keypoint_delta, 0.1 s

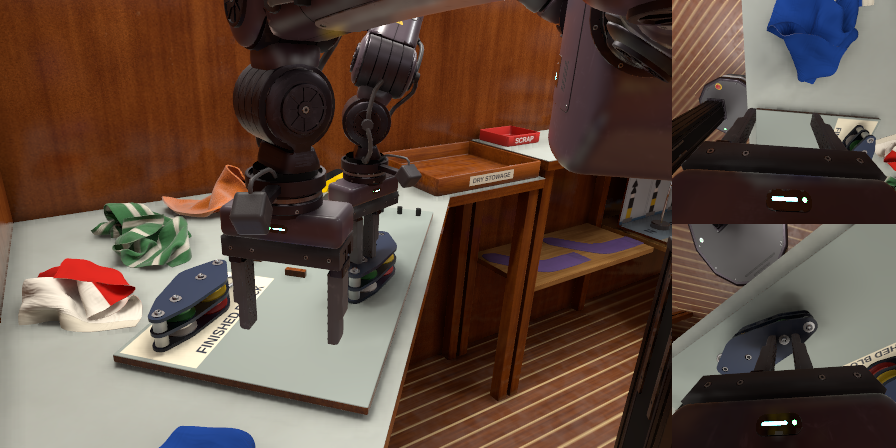R 43 336 723, 0 100 0, -70 0 -72, 22. L -43 269 420, 0 100 0, -96 0 28, 79. Base. Camera 416, 0 37 93, 100 0 0

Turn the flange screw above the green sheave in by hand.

R500500499479499490522499512 L500500500 B500500500
